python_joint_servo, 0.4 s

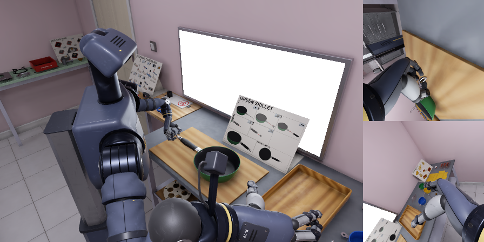R joints -2 57 71 123 85 -94 81, 370 -467 571, 64 67 -38, 68 -72 -12, 96, tips 15 -12 123, 21 106 124, 4 106 125, -13 107 122, -28 104 102. L joints -24 52 20 75 97 -91 148, 315 499 62, 65 -52 -55, 76 41 51, 9, tips 17 -30 106, 18 -64 108, 7 -44 74, -10 -40 66, -22 -39 60. Torso joints 816. Camera 157 -747 949, 12 84 -53, 98 -19 -7
right.servo_j([-0.042, 0.988, 1.242, 2.151, 1.491, -1.642, 1.417])
right.gripper.move(0.096)
right.move_thumb(0.015, -0.012, 0.123)
right.move_index(0.021, 0.106, 0.124)
right.move_middle(0.004, 0.106, 0.125)
right.move_ring(-0.013, 0.107, 0.122)
right.move_little(-0.028, 0.104, 0.102)
left.servo_j([-0.417, 0.906, 0.357, 1.305, 1.686, -1.584, 2.591])
left.gripper.move(0.009)
left.move_thumb(0.017, -0.030, 0.106)
left.move_index(0.018, -0.064, 0.108)
left.move_middle(0.007, -0.044, 0.074)
left.move_ring(-0.010, -0.040, 0.066)
left.move_little(-0.022, -0.039, 0.060)
torso.move(0.816)

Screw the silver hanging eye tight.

left.servo_j([-0.413, 0.901, 0.352, 1.332, 1.682, -1.577, 2.616])
left.gripper.move(0.002)
left.move_thumb(0.017, -0.035, 0.106)
left.move_index(0.018, -0.059, 0.108)
left.move_middle(0.007, -0.044, 0.075)
left.move_little(-0.021, -0.039, 0.059)
